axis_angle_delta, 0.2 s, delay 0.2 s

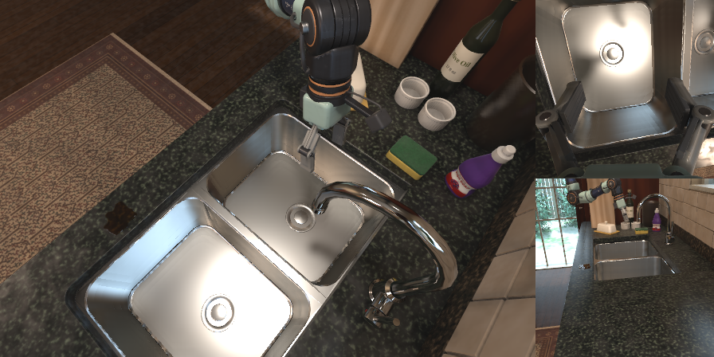R 363 -232 358, 27 -16 -95, -7 -99 15, 84. Base. Camera 462 -518 836, -27 33 -90, 75 66 2

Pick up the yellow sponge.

position: 4.3 9.3 -2.2; rotation: 0.89 -0.46 -0.03 6.5
